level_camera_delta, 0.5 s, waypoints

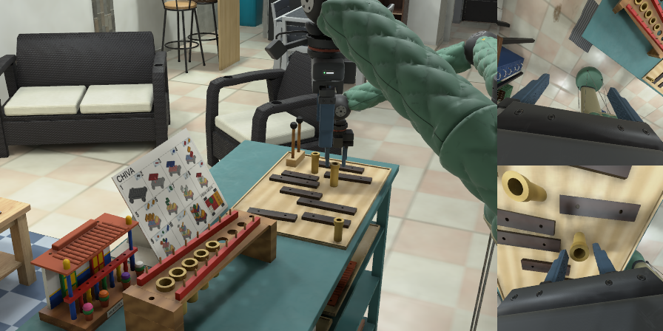R 306 906 2049, 0 100 0, 100 0 -1, 47. L 124 367 981, 0 100 0, 7 0 100, 110. Base. Camera 1003, 0 41 91, 100 0 0

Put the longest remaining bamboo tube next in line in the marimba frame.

R500500500501500500477 L500500499500500500500 B500500500
